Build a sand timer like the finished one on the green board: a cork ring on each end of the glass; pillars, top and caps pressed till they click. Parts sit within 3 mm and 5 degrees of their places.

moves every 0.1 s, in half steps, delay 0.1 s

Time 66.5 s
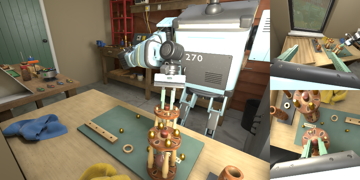C524 R534573367492593465403500523021e493540446 L661522334418532453450496586110e731547416

hold
R500520500
R500508500
R500504500
R500502500504500499511
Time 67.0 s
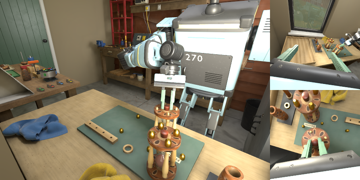C524 R534573367492594466403500523021e493540445 L661522333418533453450496586110e731548416

hold
hold
hold
hold
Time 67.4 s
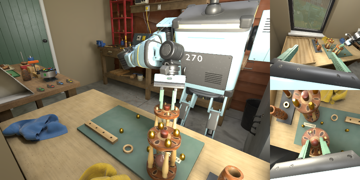C524 R534573367492594468403500523032e493540445 L661522333418532453450496586110e731548416

hold
R500486500
R501472504
R499470516
R492484534500502500504
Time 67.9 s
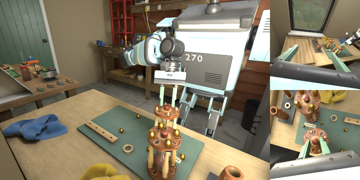C524 R534569369492594468403500523032e492538445 L661522333418532453450496586110e731548416

R483496558500504500500
R473508581500506500500e459506565
R460522589500510500500e457510582
R451532587500512500500
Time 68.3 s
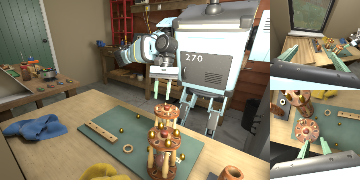C524 R528570384490594467404500527036e484539459 L661522333418532453450496586110e731548416

R444540580502512500500
R439548573502512500500
R438562559502510500500
R442572548502510500500
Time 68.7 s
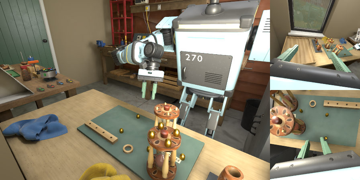C524 R515581400488594469407500536036e478543480 L661522333418532453450496586110e731548416

R453582533500510500500
R465582521500508500500
R481568510
R493546503500502500500
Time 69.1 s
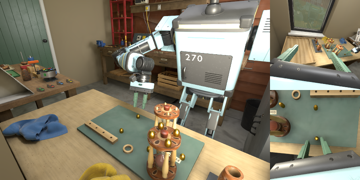C524 R507597405487595470409500541036e479548490 L661522333418532453450496586110e731548416

R498522500
R500508500
Re497494496
hold
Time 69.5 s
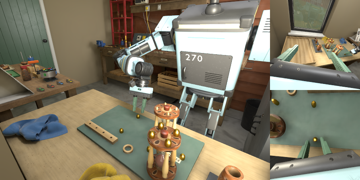C524 R507601405486594470409500541036e479548491 L661522333418532453450496586110e731548416

hold
R499514496
R497530494
R499534496
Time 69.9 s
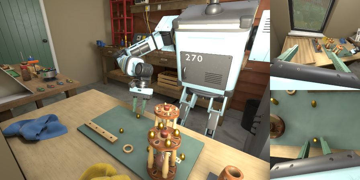C524 R506604405486594470409500541036e480549491 L661522333418532453450496586110e731548416

R500528498
R500516498
R500506500
hold
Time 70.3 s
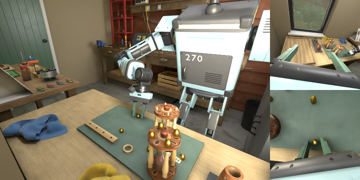C524 R507608404486594470409500541036e481551490 L661522333418532453450496586110e731548416

R500500500500502502464
hold
R500500500500500500500
hold
hold
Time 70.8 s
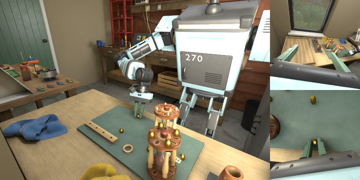C524 R506608404486594470409499542017e481551490 L661522333418532453450496586110e731548416

hold
R502482498
R505462493
R514442477500496500500
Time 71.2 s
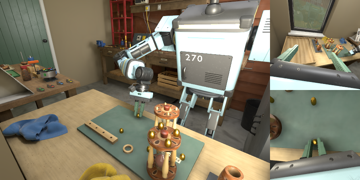C524 R507604404486594470409499542017e480550489 L660522333418532453450496586110e731548416

R522426463500494500500
R528418454500492500500
R531418447500492500500e501470431
R534420443500490500500
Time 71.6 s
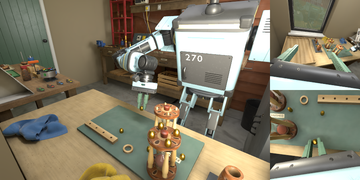C524 R512587394487594469407499537017e480545477 L660522333418532453450496586110e731548416

R535422438500490500500
R538428434500490500500
R541432429500490500500
R545444424500490500500
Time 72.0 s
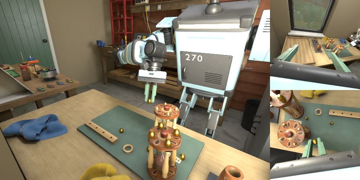C524 R521570380490594469404499529017e484538459 L660522333418532453450496586110e731547416

R546456420500490500500
R544476422498492500500
R541496427498494500500
R530512445
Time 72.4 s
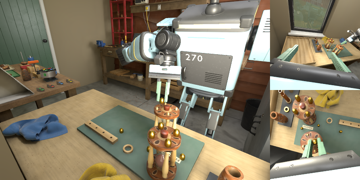C524 R531565363491594468403499523017e494534442 L661522333418533453450496586110e731547416

R520516466
R509512484
hold
hold
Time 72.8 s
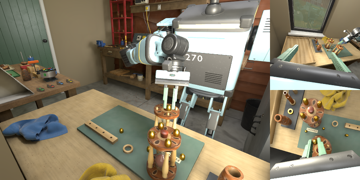C524 R533567358491594468403499523017e497534439 L660522333418532453450496586110e731547416

hold
R500510500
R500522500
R498524500
R498520500
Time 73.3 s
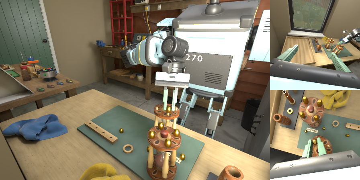C524 R533570358491594468403499523017e497536439 L661522333418532453450496586110e731548416

R500512500
R500504500500498500500
hold
hold
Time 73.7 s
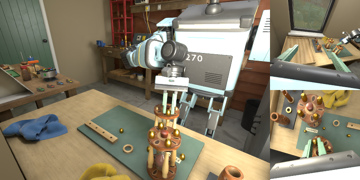C524 R533572358492594468403499522017e497537440 L661522333418532453450496586110e731548416

R500502500500500500510
R500502500500500500508
R500500500
hold
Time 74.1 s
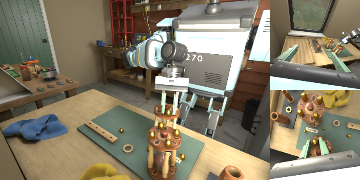C524 R533572358492594468402499522025e497537440 L661522333418532453450496586110e731548416

R500498500
R500488498
R499478496
R499474494
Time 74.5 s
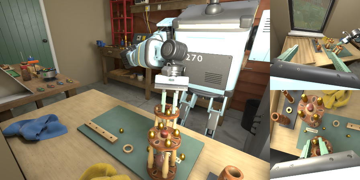C524 R533570358492594468403499522025e497536439 L660522333418532453450496586110e731548416

R499480494
R499488496
hold
hold
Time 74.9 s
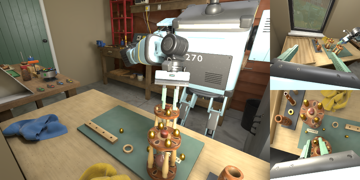C524 R533567357492594468403499522025e497534438 L661522333418532453450496586110e731548416

R500500502500500500475
hold
hold
hold
